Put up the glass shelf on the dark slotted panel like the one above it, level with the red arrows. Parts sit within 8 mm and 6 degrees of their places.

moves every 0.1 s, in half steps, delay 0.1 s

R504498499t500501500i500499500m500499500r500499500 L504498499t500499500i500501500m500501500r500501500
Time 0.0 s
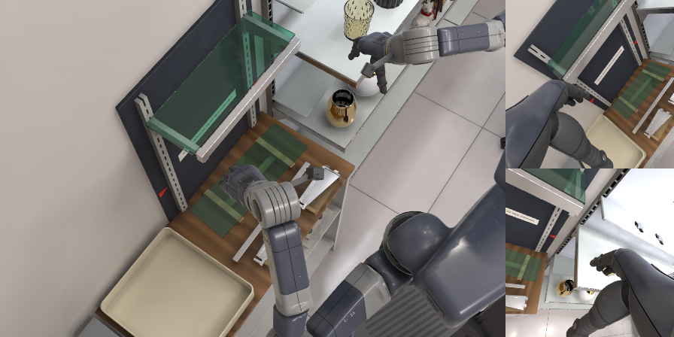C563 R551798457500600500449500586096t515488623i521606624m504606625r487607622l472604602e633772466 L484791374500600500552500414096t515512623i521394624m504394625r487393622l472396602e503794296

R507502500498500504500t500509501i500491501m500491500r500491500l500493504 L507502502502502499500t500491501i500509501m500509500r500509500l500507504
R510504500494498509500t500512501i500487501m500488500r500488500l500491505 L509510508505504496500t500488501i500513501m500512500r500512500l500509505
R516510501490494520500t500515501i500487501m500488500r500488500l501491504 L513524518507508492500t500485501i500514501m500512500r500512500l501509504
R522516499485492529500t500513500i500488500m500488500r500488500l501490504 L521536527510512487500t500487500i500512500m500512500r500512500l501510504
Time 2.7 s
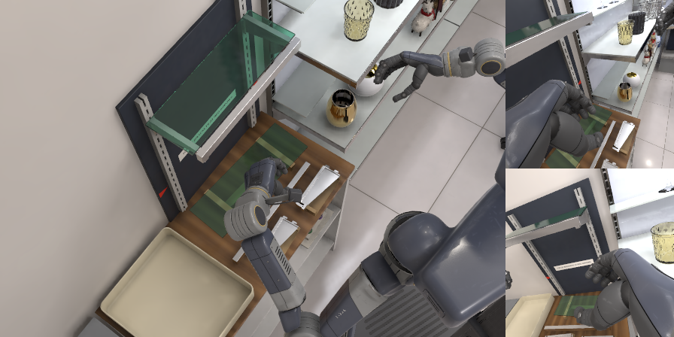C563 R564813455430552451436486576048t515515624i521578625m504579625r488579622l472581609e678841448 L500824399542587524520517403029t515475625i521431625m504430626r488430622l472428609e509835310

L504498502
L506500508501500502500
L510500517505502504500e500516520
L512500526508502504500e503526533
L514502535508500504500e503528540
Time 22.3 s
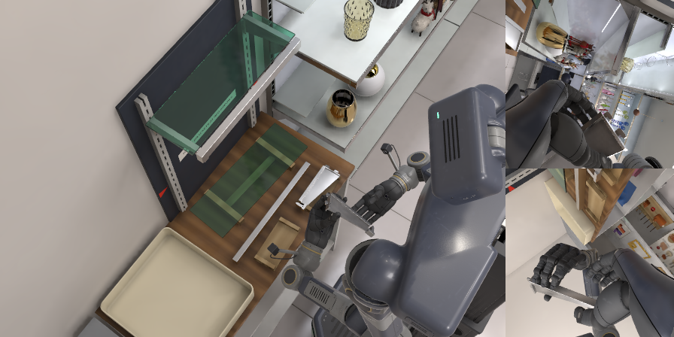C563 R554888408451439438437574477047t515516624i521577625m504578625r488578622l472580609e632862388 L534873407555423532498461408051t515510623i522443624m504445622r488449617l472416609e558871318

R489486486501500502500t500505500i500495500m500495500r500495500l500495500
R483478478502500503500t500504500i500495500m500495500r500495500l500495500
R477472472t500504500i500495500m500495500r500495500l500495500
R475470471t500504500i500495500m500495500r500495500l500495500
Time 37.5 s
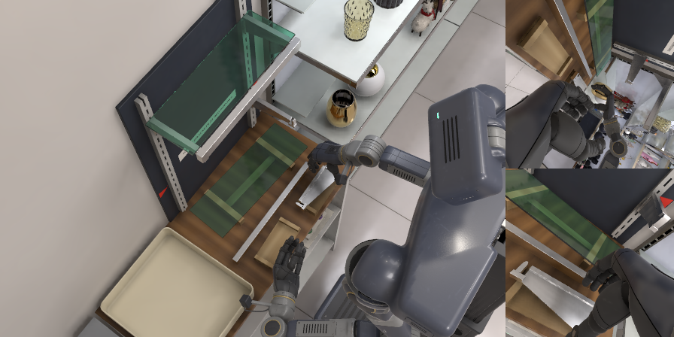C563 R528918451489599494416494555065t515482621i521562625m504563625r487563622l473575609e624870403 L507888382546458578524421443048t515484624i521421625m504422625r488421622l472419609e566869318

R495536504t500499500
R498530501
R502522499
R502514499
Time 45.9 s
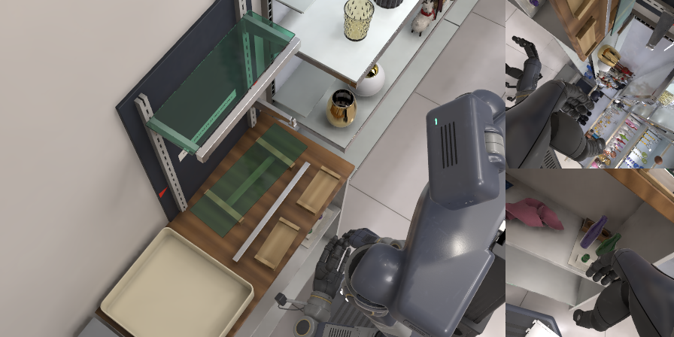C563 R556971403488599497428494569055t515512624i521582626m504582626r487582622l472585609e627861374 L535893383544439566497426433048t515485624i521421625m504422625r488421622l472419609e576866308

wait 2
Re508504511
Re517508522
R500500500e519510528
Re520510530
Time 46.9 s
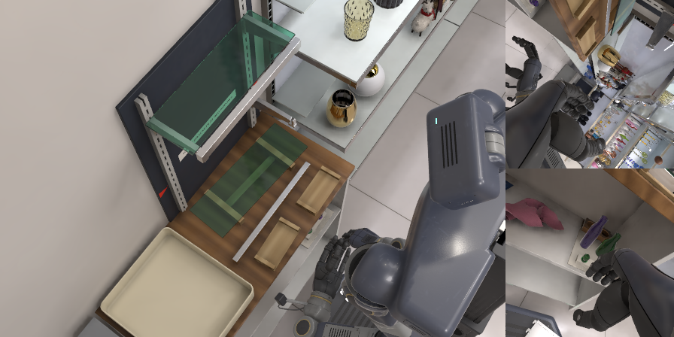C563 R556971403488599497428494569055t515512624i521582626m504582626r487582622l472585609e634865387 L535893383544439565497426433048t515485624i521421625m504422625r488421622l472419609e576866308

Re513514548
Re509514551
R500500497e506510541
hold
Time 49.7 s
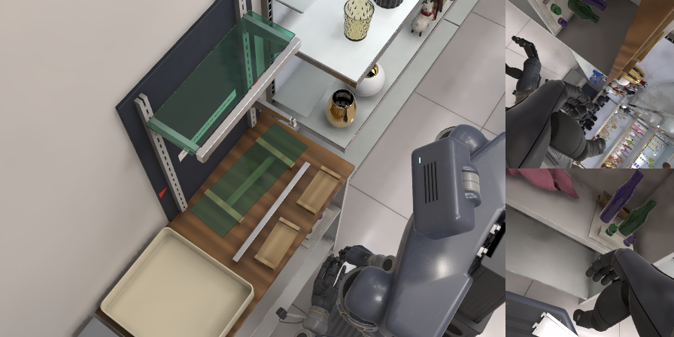C563 R556999403488599497428494569055t515512624i521582626m504582626r487582622l472585609e636909398 L535933383544439565497426433048t515485624i521421625m504422625r488421622l472419609e575907308

R500540500e500540500 L501540502e500540500
R500538500e502540499 L501538502e502540499
R501540502e500540500 L500540500e500540500
R501540502e500540500 L500540500e500538500
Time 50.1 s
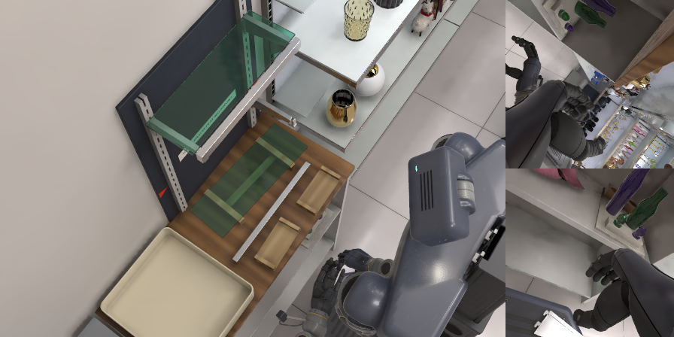C563 R556999403488599497428494569055t515512624i521582626m504582626r487582622l472585609e636918398 L535942383544439566497426433048t515485624i521421625m504422625r488421622l472419609e575916308

R500538500e502538499 L500538500e502538499
R500540500e500540500 L500538500e502540499
R500542500e500540500 L500540500e500540500
R500540500e500540500 L500542500e500540500
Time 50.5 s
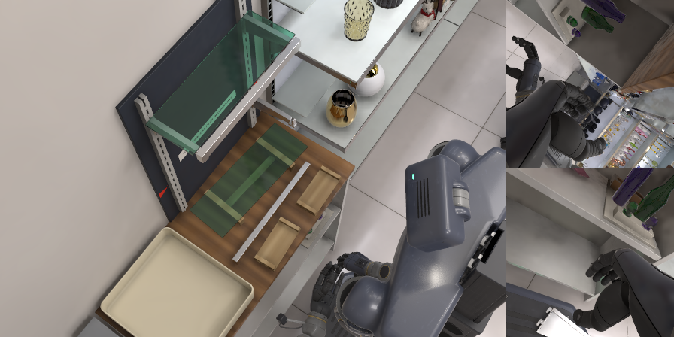C563 R556999403488599497428494569055t515512624i521582626m504582626r487582622l472585609e636924398 L535950383544439566497426433048t515485624i521421625m504422625r488421622l472419609e575922308

R500540500e501540502 L500540500e500540500
R500538500e503540500 L500538500e502540499
R500540500e502540499 L502540499e502540499
R502542499e500540500 L503542500e500540500
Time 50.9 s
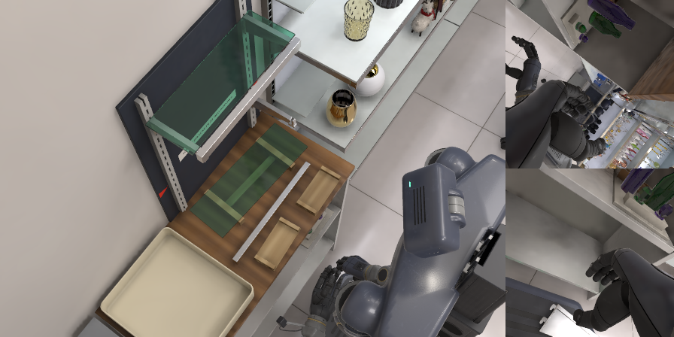C563 R556999403488599497428494569055t515512624i521582626m504582626r487582622l472585609e636936398 L535960383544439566497426433048t515485624i521421625m504422625r488421622l472419609e575934308

R500540500e500540500 L501540502e500540500
R500538500e502540499 L500538500e500540500
R500540500e502540499 L500538500e500540500
R500540500e502540499 L500540500e500540500
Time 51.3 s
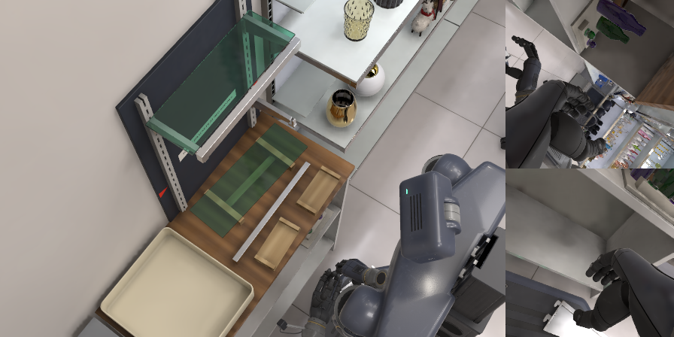C563 R556999403488599497428494569055t515512624i521582626m504582626r487582622l472585609e636945398 L535969383544439565497426433048t515485624i521421625m504422625r488421622l472419609e575943308

R500536500e503538498 L500536500e502540499
R500530500e508534494 L500530500e504538499
R500522500e506528495 L500522500e504528499
R501514502e504516499 L502516499e502518499
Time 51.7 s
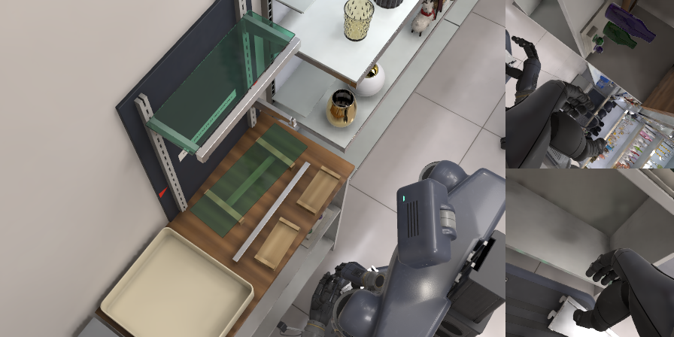C563 R556999403488599497428494569055t515512624i521582626m504582626r487582622l472585609e637953397 L535977383544439566497426433048t515485624i521421625m504422625r488421622l472419609e576951308

R500508500e501508502
Re498502501 L500504500
hold
hold
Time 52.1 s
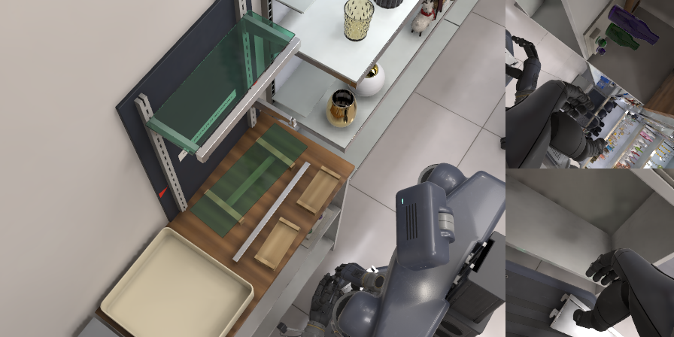C563 R556999403488599497428494569055t515512624i521582626m504582626r487582622l472585609e637954397 L535978383544439566497426433048t515485624i521421625m504422625r488421622l472419609e576952308

hold
Rt500491500i500509500m500507500r500509500
Rt503493502i499504501m500509501r501509500
Rt503488500i500509499m500509500r500509500
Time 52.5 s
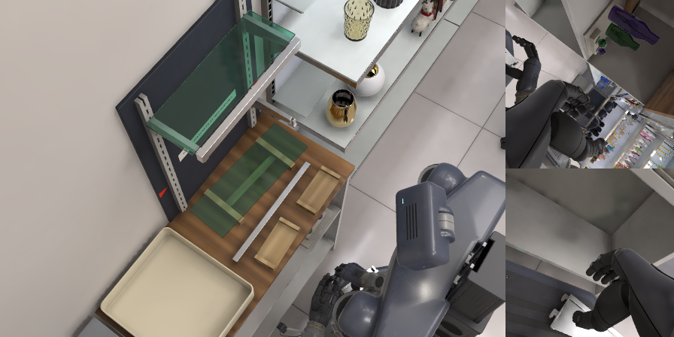C563 R556999403488599497428494569068t515505625i521588626m504587626r488589622l472585609e637954397 L535978383544439565497426433048t515485624i521421625m504422625r488421622l472419609e576952308

Rt503484498i501509499m500509500r500509499
Rt501482496i501509499m500509500r499509499
Rt500485497i501509499m500509500r499509499
Rt500488496i501509498m500509499r499509498
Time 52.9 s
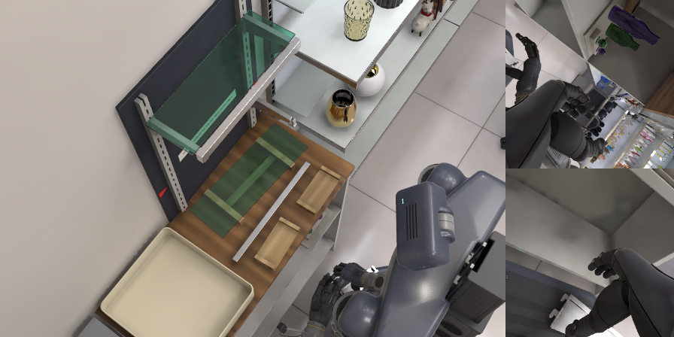C563 R556999403488599497428494569096t518486622i522598625m504599626r487600621l472585609e637954397 L535978383544439566497426433048t515485624i521421625m504422625r488421622l472419609e576952308

Rt499490497i500509498m500509499r499509498
Rt499491496i500509497m500509498r500509498
Rt499491496i500509497m500509498r500508498
Ri501508497m500509498r500507498
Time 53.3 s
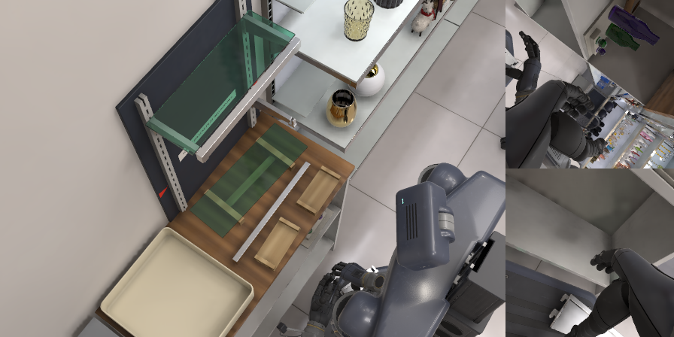C563 R556999403488599497428494569096t517477619i522610622m504610624r487612618l472585609e637954397 L535978383544439566497426433048t515485624i521421625m504422625r488421622l472419609e576952308

Rt499494497i501508497m500509498r500506498
R501502502i501507496m500507498r500504499
R501508502i500507496m500506498r500504499
R504516502i500503498m500504499r499503499
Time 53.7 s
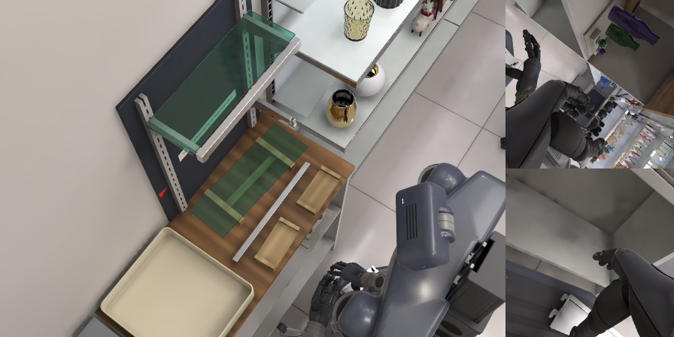C563 R556999403488599497428494569096t517476618i523618619m504621622r486619616l472585609e636954398 L535978383544439566497426433048t515485624i521421625m504422625r488421622l472419609e576952308

R507528502501500502500t500495497m500503499r499503499
R507536502i500504498m500503500r500503499
R504530502r500503499
R505520504m500502500
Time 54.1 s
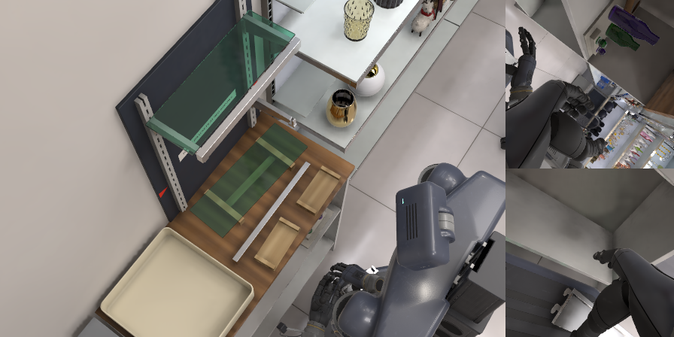C563 R557999404487599498428493569096t516472616i523622616m504625621r486623615l472585609e632957402 L535978383544439566497426433048t515485624i521421625m504422625r488421622l472419609e576952308

R504512502m500502499
R500504500t500501501
Rm500501500
Rt500499499
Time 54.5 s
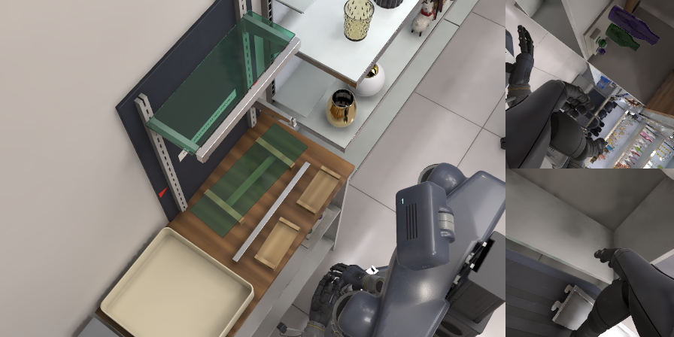C563 R558999404488599498428493569096t517475618i523623616m504627620r486623615l472585609e631957403 L535978383544439566497426433048t515485624i521421625m504422625r488421622l472419609e576952308

hold
R500502500
R500506500t500499500
R500510500t500500501
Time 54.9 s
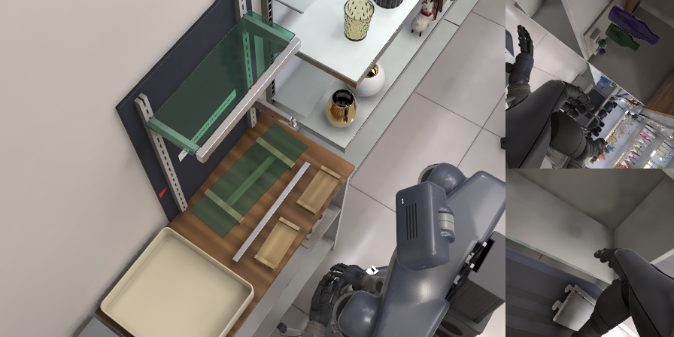C563 R558999404488599498428493569096t517473616i523623616m504627621r486623615l472585609e631958403 L535978383544439566497426433048t515485624i521421625m504422625r488421622l472419609e576952308

R500512500
R500510500t499496498
R501506502t499495497
hold
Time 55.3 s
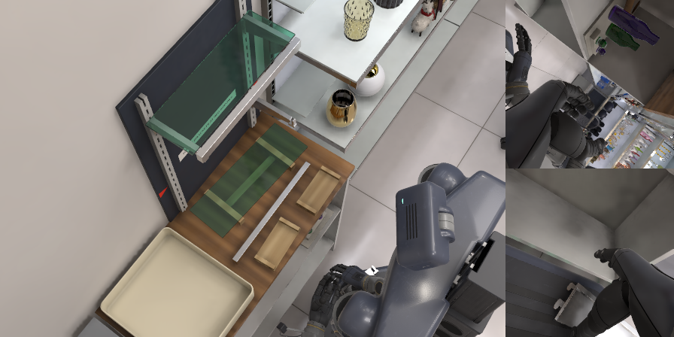C563 R558999404488599498428493569096t517475618i523623616m504627621r486623615l472585609e629959404 L535978383544439566497426433048t515485624i521421625m504422625r488421622l472419609e576952308

R500502500
hold
hold
Rt500499500i500495503m500494502r501492504
Rt499507504i499492504m500491504
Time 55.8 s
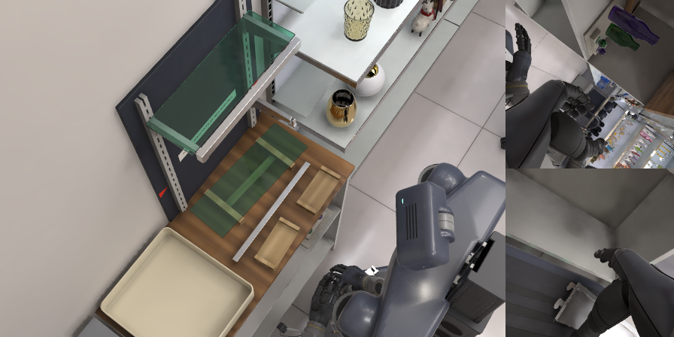C563 R558999404488599498428493569096t516472616i523623616m504627621r486623615l472585609e628959405 L535978383544439566497426433048t515485624i521421625m504422625r488421622l472419609e576952308

Rt499507503i500492504m499491503r500492504
Ri501492504m499491503r498491503
Rt500502501i502491504m499491503r497491503
Ri501491503m499491502r498491503
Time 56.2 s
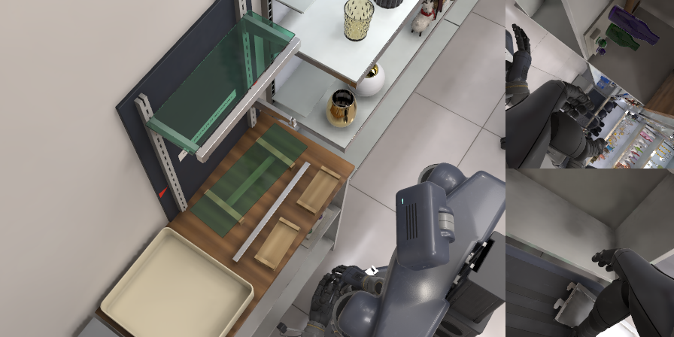C563 R558999404488599498428493569096t515480620i523612622m503614625r485611620l472585609e628959405 L535978383544439566497426433048t515485624i521421625m504422625r488421622l472419609e576952308

Rt500501501i500491503m499491502r499491502
Rt500499500i500491503m500491502r500491502
Ri500491502m500491501r501491502
Rt500499500i499491502m500491501r501491501
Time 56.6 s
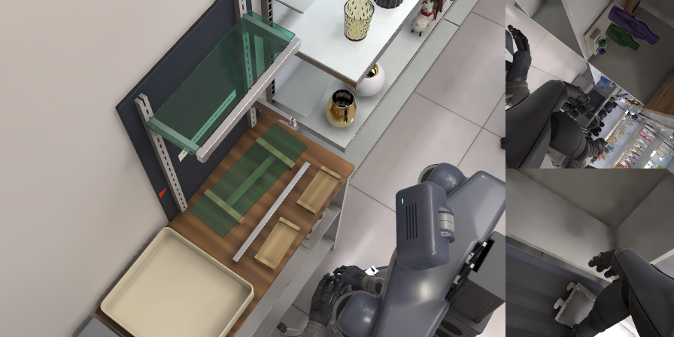C563 R558999404488599498428493569096t516480620i524600626m502603628r484599623l472585609e628959405 L535978383544439566497426433048t515485624i521421625m504422625r488421622l472419609e576952308

Ri499491502m500491501r501491501
Ri499491501m501491500r501491501
Rt499507503i498504499m502501499r503501499
Ri499495500m501491500r502491500
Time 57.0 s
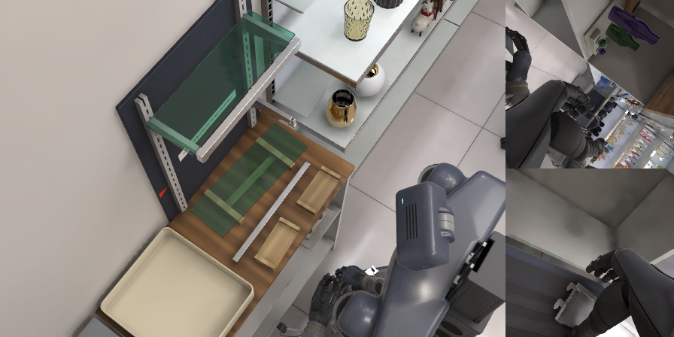C563 R558999404488599498428493569095t516480620i523588628m503592629r485588625l472585609e628959405 L535978383544439566497426433048t515485624i521421625m504422625r488421622l472419609e576952308

Ri500491501m500491500r500491500
Ri501491501r499491500
R502500499t500502501i500491500m500491499r500491499
R502500499498500501500t501503501i500491500m500491499r501491499
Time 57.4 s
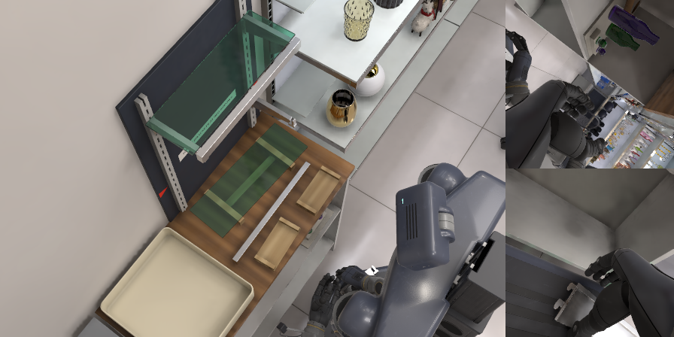C563 R558999404488599498428493569082t515487623i522582628m503585628r486579624l472585609e628959405 L535978383544439566497426433048t515485624i521421625m504422625r488421622l472419609e576952308

Rt501504502i499491500m500491499r501491499
Rt501503501i499491499m500492499r501491498
Ri499492499m500493499r500492498
Rt501503501m500493499r500494499
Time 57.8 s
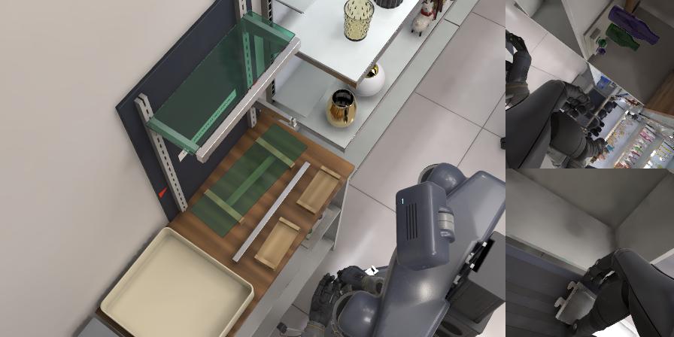C563 R558999404487599497428493569068t515489623i521570628m504573627r487567623l472585609e629959405 L535979383544439566497426433048t515485624i521421625m504422625r488421622l472419609e576952308

Rt500499500i500496499m500494499
Rm500494499
Ri500498499m500494499
Rt499505501i500495499m500495499r500495500
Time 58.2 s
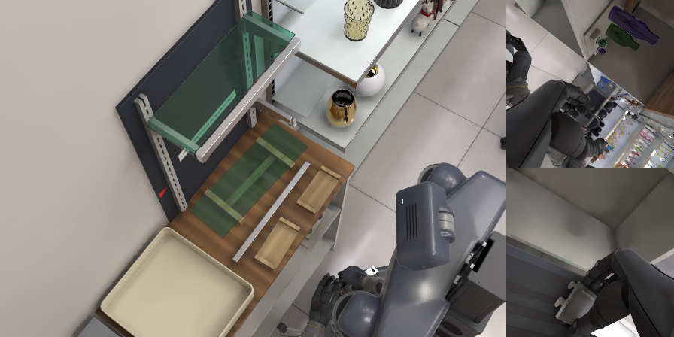C563 R558999404487599497428493569062t515488623i521565627m504565626r487563622l472585609e629959405 L535978383544439566497426433048t515485624i521421625m504422625r488421622l472419609e576952308

Rt498505501i500491498m501492497r500492497
Rt498506501i500491498m501492497r500492497
Rt497505500i500491497m500492496r501492497
Rt496505500i500492497m500492496r501492496
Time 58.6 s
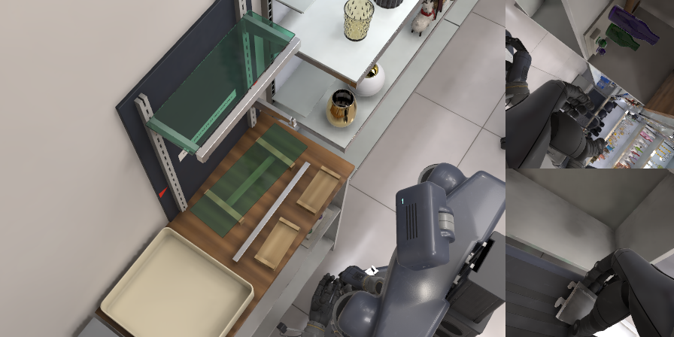C563 R558999404487599497428493569053t514490623i521559626m504557623r487555619l472585609e629959405 L535979383544439566497426433048t515485624i521421625m504422625r488421622l472419609e576952308

Rt496508500i500492497m500492496r501493496
Rt497513502i500492497m501493496r501493496
Rt497515502i500492497r501493496
Rt498515502
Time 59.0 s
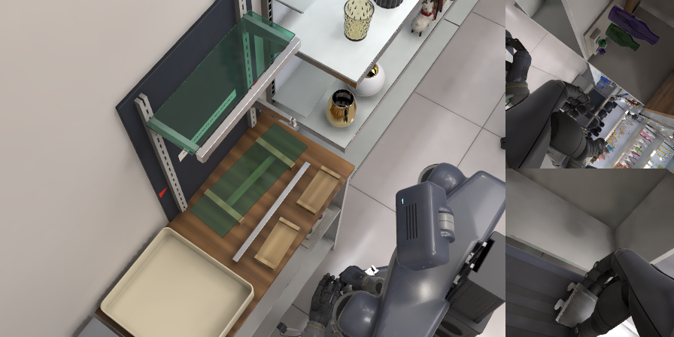C563 R558999404487599497428493569051t512489622i522556624m504553621r488550617l472585609e628959405 L535978383544439566497426433048t515485624i521421625m504422625r488421622l472419609e576952308

hold
hold
R500496500
R500492500
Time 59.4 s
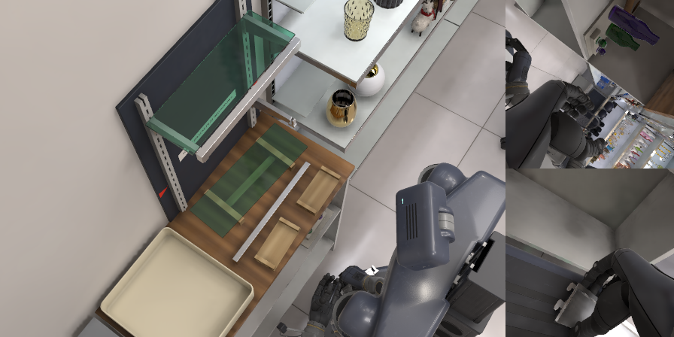C563 R558999404487599497428493569051t513489623i523556624m505553621r488550617l472585609e629958405 L535979383544439566497426433048t515485624i521421625m504422625r488421622l472419609e576952308

R500486500
R500478500
R502472499t499507500r501495496
R500466500t500503500m500499499
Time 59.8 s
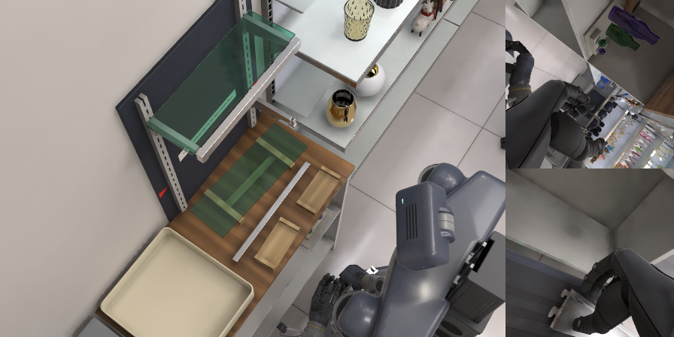C563 R558999404487599497428493569031t511503624i522549622m505548618r489544613l472585609e633956401 L535979383544439566497426433048t515485624i521421625m504422625r488421622l472419609e576952308

R500470500r500498498
R500478500r500499499
R501488502r500500499
hold
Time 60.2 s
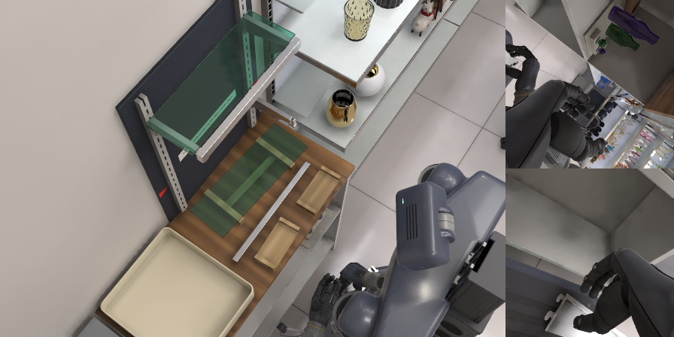C563 R558999404487599497428493569029t511504624i522549622m505547617r489542611l472585609e637954398 L535978383544439565497426433048t515485624i521421625m504422625r488421622l472419609e576952308

hold
hold
Rt509497501i500505501m499507504r500507504
Rt508494501m500507504
Rt507488499i500508503m500508504r500507504
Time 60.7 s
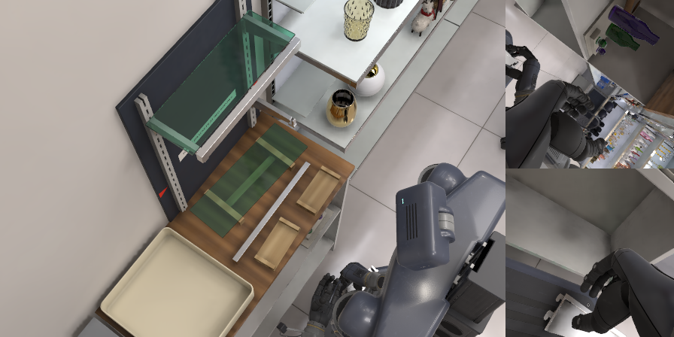C563 R558999404487599497428493569037t517501625i522553622m504553620r489547614l472585609e637954398 L535978383544439566497426433048t515485624i521421625m504422625r488421622l472419609e576952308

Rt506486498i499508503m500508504r500507504
Rt506486497i499509503m500508504r500507504
Rt505487495i499509502m500508503r500508503
Rt507486494i499509502m500508503r500508503
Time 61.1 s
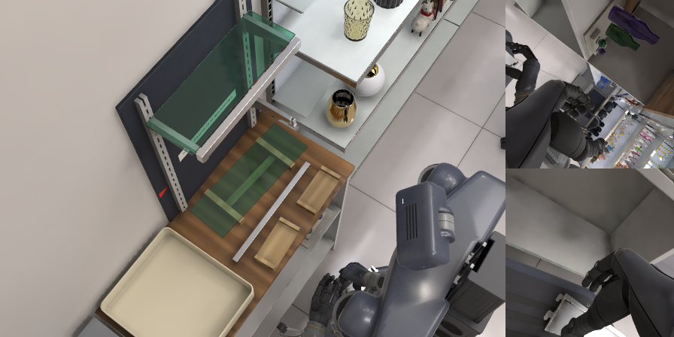C563 R558999404487599497428493569064t524484622i521563626m505562625r489556618l472585609e637954398 L535978383544439566497426433048t515485624i521421625m504422625r488421622l472419609e576952308

Rt506487494i500509502m500509503r500508503
Ri500509501m500509502r500508503
Rt507493496i500509501m500509502r499508502
Rt508494496i500509501m500509502r499508502
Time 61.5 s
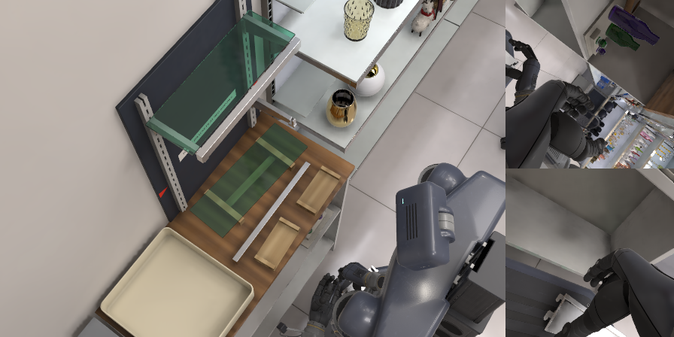C563 R558999404487599497428493569084t532475618i521575628m505574628r489566622l472585609e637954398 L535978383544439566497426433048t515485624i521421625m504422625r488421622l472419609e576952308

Rt509495495i501509500m500509501r499509502
Rt509495495i501508500m500508501r500508501
R502502499i501508500m500508501r500508501
R504504499t502499499i500508499m500508500r500508501
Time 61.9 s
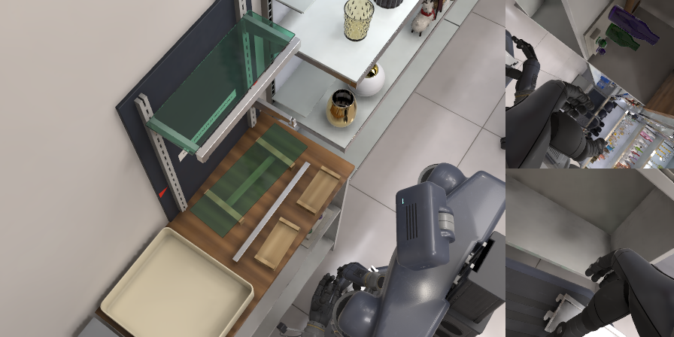C563 R558999404487599497428493569096t544471613i522587629m505585630r488577624l472585609e637954398 L535978383544439566497426433048t515485624i521421625m504422625r488421622l472419609e576952308

R508506501500498500500t502500499i500507499m500508500r500508500
R511510502t504500499i500503499m500508500r500508500
R513512500497498500500t504501500m500508500r499508500
R513510500t503501500i500503499m500508499r499508500
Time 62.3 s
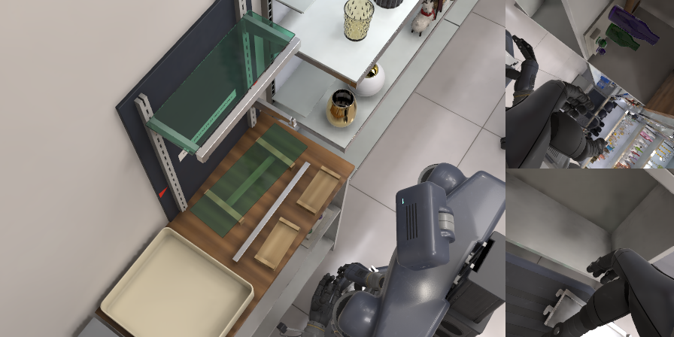C563 R560999404487599496427493568096t548472612i521592628m504595630r488588624l472585609e637954400 L535978383544439566497426433048t515485624i521421625m504422625r488421622l472419609e576952308

R514510499t505499497i500508498m500508499r499508499
R514512499498498501500t505497497i500508499m500508499r500508499
R513512500i501508498m500508499r500508499
R513512500i501506498m500508498r500508499
